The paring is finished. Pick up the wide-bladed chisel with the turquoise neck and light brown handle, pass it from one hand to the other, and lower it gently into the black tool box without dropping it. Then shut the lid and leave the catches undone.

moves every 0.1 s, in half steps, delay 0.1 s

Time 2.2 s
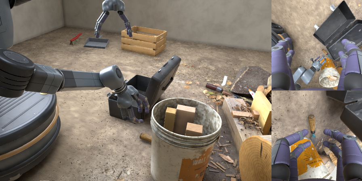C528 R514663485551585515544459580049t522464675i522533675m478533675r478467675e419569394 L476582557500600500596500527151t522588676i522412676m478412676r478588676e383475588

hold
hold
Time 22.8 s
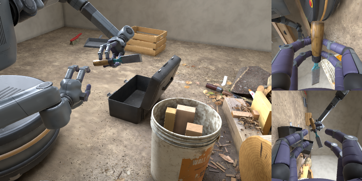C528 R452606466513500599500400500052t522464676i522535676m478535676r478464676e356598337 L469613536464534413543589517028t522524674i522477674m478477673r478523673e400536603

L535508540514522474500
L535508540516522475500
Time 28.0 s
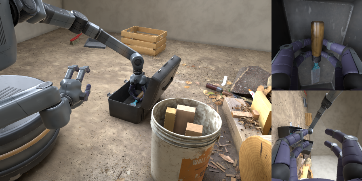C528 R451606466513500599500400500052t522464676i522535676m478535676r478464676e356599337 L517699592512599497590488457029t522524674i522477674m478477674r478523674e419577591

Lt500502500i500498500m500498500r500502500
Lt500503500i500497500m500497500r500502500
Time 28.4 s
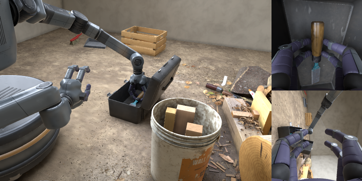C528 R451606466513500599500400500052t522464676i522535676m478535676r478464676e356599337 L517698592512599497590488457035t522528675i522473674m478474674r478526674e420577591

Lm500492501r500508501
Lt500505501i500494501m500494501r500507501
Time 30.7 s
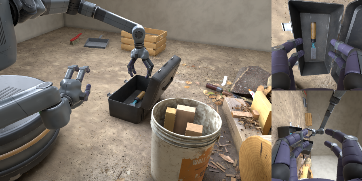C528 R451606466513500599500400500052t522464676i522535676m478535676r478464676e356599337 L517652590510599498590490457085t522552676i522448675m478448676r478551675e411553600

L499398494499500504500
L500398492501500504500
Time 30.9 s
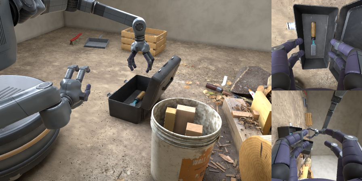C528 R451606466513500599500400500052t522464676i522535676m478535676r478464676e356599337 L516641590509600498590491457085t522552676i522448675m478448676r478551675e409549601

L500400492501500506500
L504400491
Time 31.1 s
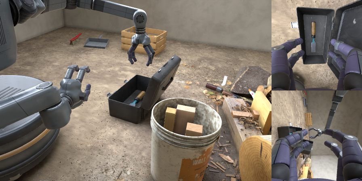C528 R451606466513500599500400500052t522464676i522535676m478535676r478464676e356599337 L516630589508600499590493457085t522552676i522448675m478448676r478551675e408546602

L516404481501500504500
L529412470501500504500
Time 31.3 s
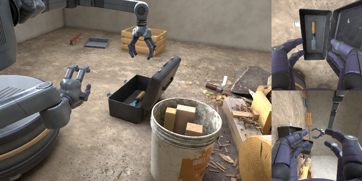C528 R451606466513500599500400500052t522464676i522535676m478535676r478464676e356599337 L517619588506600499590494457085t522552676i522448675m478448676r478551675e408545602

L548436455501500504500
L564458444501500504500
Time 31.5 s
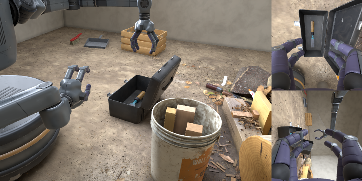C528 R451606466513500599500400500052t522464676i522535676m478535676r478464676e356599337 L521609584505600499590495457085t522552676i522448675m478448676r478551675e411549600

L575486437501500504500e594556439
L580504434503500503500
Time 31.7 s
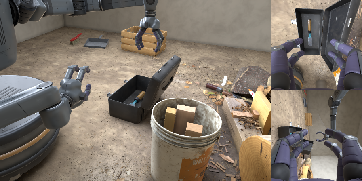C528 R451606466513500599500400500052t522464676i522535676m478535676r478464676e356599337 L528606578503600499590496457085t522552676i522448675m478448676r478551675e420556596

L581514431
L580522434502502501500
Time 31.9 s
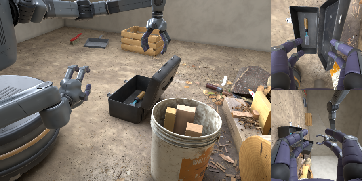C528 R451606466513500599500400500052t522464676i522535676m478535676r478464676e356599337 L537606571502600499590498457085t522552676i522448675m478448676r478551675e430561588

L575522439502502501500
L568520443502500501500
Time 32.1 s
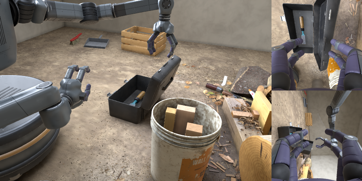C528 R451606466513500599500400500052t522464676i522535676m478535676r478464676e356599337 L545609564500600499590499457085t522552676i522448675m478448676r478551675e439563579

L551514458
L534510473
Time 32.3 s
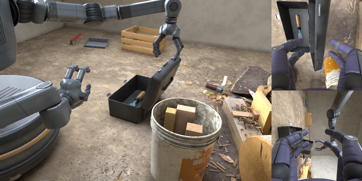C528 R451606466513500599500400500052t522464676i522535676m478535676r478464676e356599337 L552610558499600500590501457085t522552676i522448675m478448676r478551675e447562570

L517506487
L507504494
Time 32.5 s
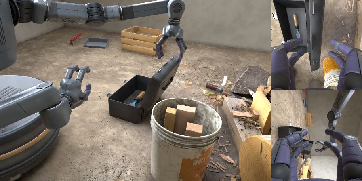C528 R451606466513500599500400500052t522464676i522535676m478535676r478464676e356599337 L555611556499600500590500457085t522552676i522448675m478448676r478551675e450561566

hold
hold
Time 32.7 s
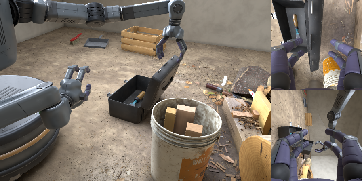C528 R451606466513500599500400500052t522464676i522535676m478535676r478464676e356599337 L555611556500600500590500457085t522552676i522448675m478448676r478551675e450561565

L498512500
L499526502
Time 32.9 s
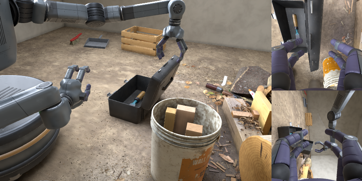C528 R451606466513500599500400500052t522464676i522535676m478535676r478464676e356599337 L555612556500600500590500457085t522552676i522448675m478448676r478551675e450561565

L497540503
L496548501
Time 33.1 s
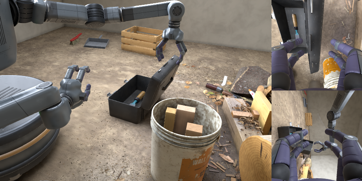C528 R451606466513500599500400500052t522464676i522535676m478535676r478464676e356599337 L555615556500600501590500457085t522552676i522448675m478448676r478551675e450562565

L494558501
L491564504
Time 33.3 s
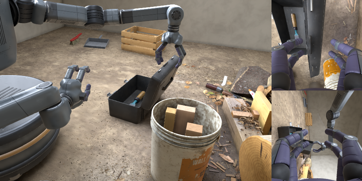C528 R451606466513500599500400500052t522464676i522535676m478535676r478464676e356599337 L554621556500600501590500457085t522552676i522448675m478448676r478551675e449564566

L478556512500500498500
L462538520496500493500
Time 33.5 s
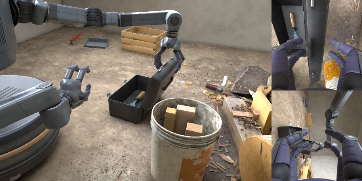C528 R451606466513500599500400500052t522464676i522535676m478535676r478464676e356599337 L553628557500600501590500457085t522552676i522448675m478448676r478551675e448567567

L445508529491500488500
L435484535486500485500
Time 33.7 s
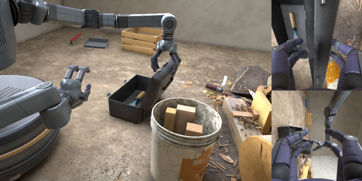C528 R451606466513500599500400500052t522464676i522535676m478535676r478464676e356599337 L548632559504600499590496457087t522553676i522448675m478448676r478552675e443570573

L431478536482502486500t500498500
L436484533480504487500r500499501
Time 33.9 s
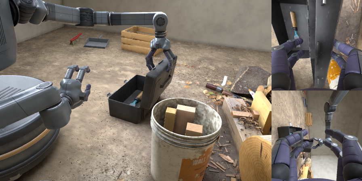C528 R451606466513500599500400500052t522464676i522535676m478535676r478464676e356599337 L541629563510599494590488457087t522554676i522448675m478448676r478553675e433569583

L442488530482504488500
L445492527485504489500
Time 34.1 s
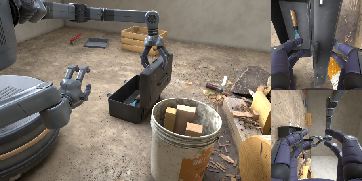C528 R451606466513500599500400500052t522464676i522535676m478535676r478464676e356599337 L535628566515598487588481457086t522553676i522448675m478448676r478553676e423564593

L448496524485504489500t501498500r500498500
L446504524482506488500
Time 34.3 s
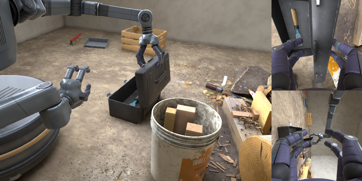C528 R451606466513500599500400500052t522464676i522535676m478535676r478464676e356599337 L529627568519597482586475457086t522552676i522448675m478448676r478553676e414556599

L443516527482508486500t500499500r500498500e440390517
L438526531482508486500r500499500
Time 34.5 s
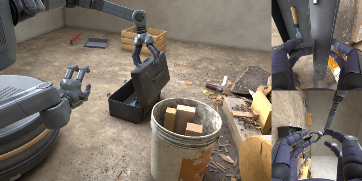C528 R451606466513500599500400500052t522464676i522535676m478535676r478464676e356599337 L523628570523594476584468456085t523551676i522448675m478448676r478552676e407544602

L436536533483510484500t500501500
L437546535484510479500t500501500
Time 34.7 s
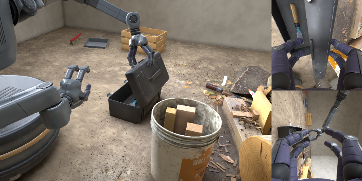C528 R451606466513500599500400500052t522464676i522535676m478535676r478464676e356598337 L516631573528591470580461455085t522551676i522448675m478448676r478552676e401534603

L440554532484512479500
L441558528486512479500
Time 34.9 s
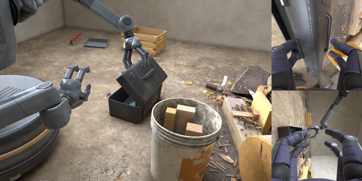C528 R451606466513500599500400500052t522464676i522535676m478535676r478464676e356598338 L510637577533587463575452455086t522552676i522447675m478447676r478552676e395529604

L448562522488512478500i500501501
L454564520490512478500
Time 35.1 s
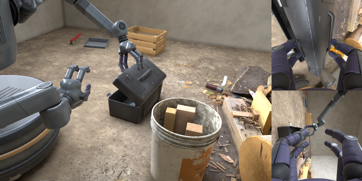C528 R451606466513500599500400500052t522464676i522535676m478535676r478464676e356598338 L504643579539582457569444454086t522552676i522447675m478447676r478552676e390530605

L460564514495512481500m500502500
L468556510502508485500i500502500
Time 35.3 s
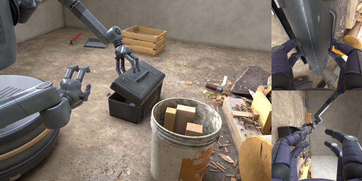C528 R451606466513500599500400500052t522464676i522535676m478535676r478464676e356598337 L499650581543577453562437453086t522552676i522447676m478447676r478552676e387533606

L475542506508504490500
L480530503509502494500t500501500m500499500r500501500
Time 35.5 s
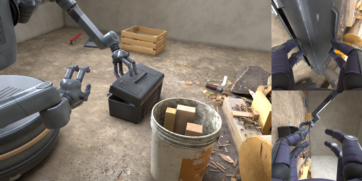C528 R451606466513500599500400500052t522464676i522535676m478535676r478464676e356598337 L496656582546575452557434451087t522552676i522446676m478448676r478552676e385536607

L484522502507502496500
L486518503
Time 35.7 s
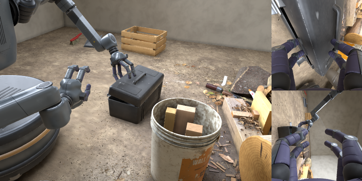C528 R451606466513500599500400500052t522464676i522535676m478535676r478464676e356598337 L494659582547575454555434449087t522553676i522446676m478448676r478552676e384537607

L487514505r500501500
L487514507i500502499
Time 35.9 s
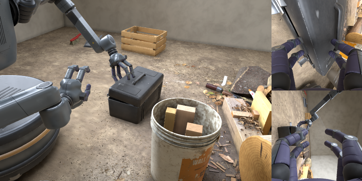C528 R451606466513500599500400500052t522464676i522535676m478535676r478464676e356598337 L493661582547575454554434448087t522553676i522446676m478447676r478552676e384538607

L486512508
L482510509
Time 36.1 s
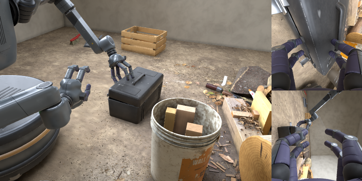C528 R451606466513500599500400500052t522464676i522535676m478535676r478464676e356598337 L492663583547575454554434448084t522553676i522450676m478447676r478553676e383538607

L480510509i500497500
L487506507i500499500
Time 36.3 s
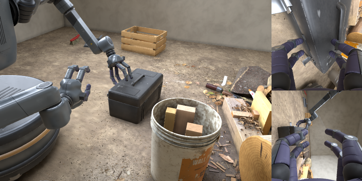C528 R451606466513500599500400500052t522464676i522535676m478535676r478464676e356598337 L489664584547576455555435448086t522553676i522448675m478447676r478553676e383538607

L492502502
hold
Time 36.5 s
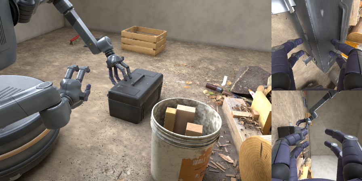C528 R451606466513500599500400500052t522464676i522535676m478535676r478464676e356598337 L488665585547576455555435448086t522553676i522448675m478447676r478553676e382538607

L500500500
hold
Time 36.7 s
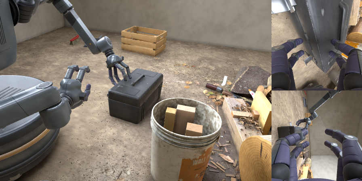C528 R451606466513500599500400500052t522464676i522535676m478535676r478464676e356598337 L488664585547576455555435448086t522553676i522448675m478447676r478553676e382538607

L498498500t500505500i500495500m500495500r500505500
L494486501t500508500i500492500m500492500r500508500
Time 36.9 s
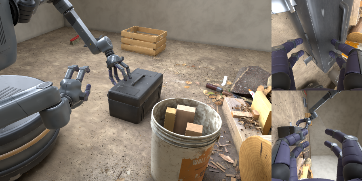C528 R451606466513500599500400500052t522464676i522535676m478535676r478464676e356598337 L488665585547576455555435448087t522553676i522447675m478447676r478553676e382538607

L491472504
L491448504502500501500
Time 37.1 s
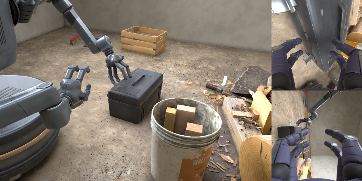C528 R451606466513500599500400500052t522464676i522535676m478535676r478464676e356598337 L487663585547576455555435448098t522559676i522442676m478442676r478559676e381537607

L493426504505500505500
L498412499512500513500e482436486
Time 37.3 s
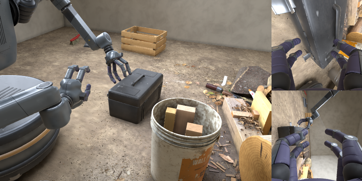C528 R451606466513500599500400500052t522464676i522535676m478535676r478464676e356598337 L486656586547577456555436447101t522561676i522440676m478440676r478560676e378534607

L501410498518500520500e489430482
L502414500520500522500e507426478
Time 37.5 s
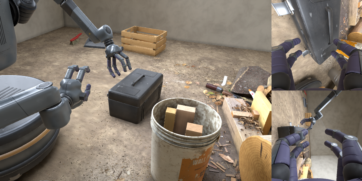C528 R451606466513500599500400500052t522464676i522535676m478535676r478464676e356599337 L486647586542582461559442444102t522561676i522440676m478439676r478561676e376527605

L502422500518502520500
L503442497515502517500
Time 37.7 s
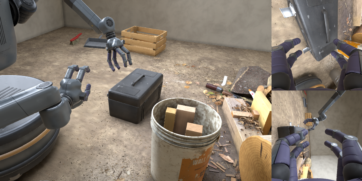C528 R451606466513500599500400500052t522464676i522535676m478535676r478464676e356599337 L486638586536588467563452440102t522561676i522440675m478439676r478561676e376518603

L503462497509500510500
L501482498503500505500
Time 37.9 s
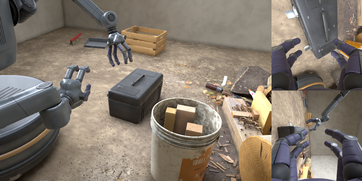C528 R451606466513500599500400500052t522464676i522535676m478535676r478464676e356599337 L486632586531591472566459437102t522561676i522440675m478439676r478561676e378511600

hold
hold
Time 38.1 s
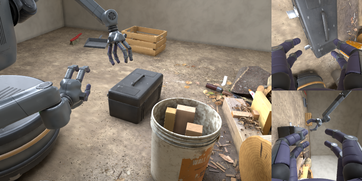C528 R451606466513500599500400500052t522464676i522535676m478535676r478464676e356599337 L486631586529592473566460437102t522561676i522440675m478439676r478561676e379509599

hold
hold
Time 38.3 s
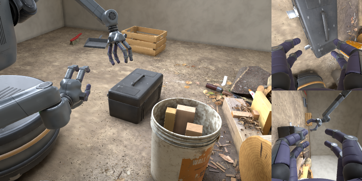C528 R451606466513500599500400500052t522464676i522535676m478535676r478464676e356598337 L486631586529592473566460437102t522561676i522440675m478439676r478561676e379509599

hold
hold
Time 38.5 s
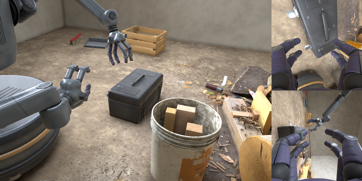C528 R451606466513500599500400500052t522464676i522535676m478535676r478464676e356598337 L486631586529592473566460437102t522561676i522440675m478439676r478561676e379509599

hold
hold
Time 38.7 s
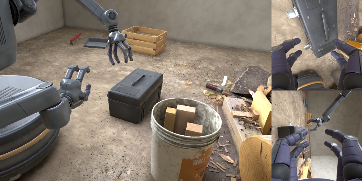C528 R451606466513500599500400500052t522464676i522535676m478535676r478464676e356598337 L486631586529592473566460437102t522561676i522440675m478439676r478561676e379509599

hold
hold
